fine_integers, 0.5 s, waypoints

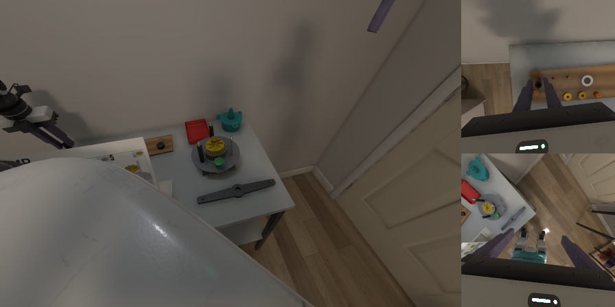R 439 -31 1335, 0 0 -100, 0 -100 0, 128. L 114 852 926, 10 14 -98, 83 -56 0, 28. Base. Head 35 48. Camera 135 45 1364, 55 38 -74, 57 -82 0
43905,-3084,133505,-31412,3,-9,12800,11408,85213,92563,-26945,-14355,-2374,2790,0,0,0,6100,8377

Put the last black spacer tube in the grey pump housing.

43905,-3082,133510,-31414,4,-10,12800,11494,85262,90613,-26940,-14346,-2354,890,-1,2,1,6089,8369
